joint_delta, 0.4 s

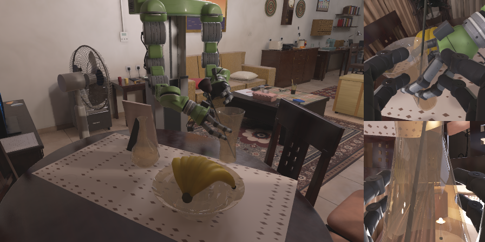R joints 23 -11 60 50 81 -82 -134, 653 -228 171, 71 55 -44, -62 79 0, 68, tips 19 -45 147, 18 40 146, -18 47 147, -18 -49 147. L joints -34 -5 28 94 33 -48 64, 559 -194 259, 66 -72 -21, -74 -58 -33, 36, tips 18 26 147, 18 -26 147, -18 -26 147, -18 26 147. Torso joints 697. Camera 1243 -868 526, -76 55 -35, 59 81 -1

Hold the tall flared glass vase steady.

R482549440461517516439485t500511499i500480497m500481499r500525498 L500499500501500500499501i500499500m500499500r500501500
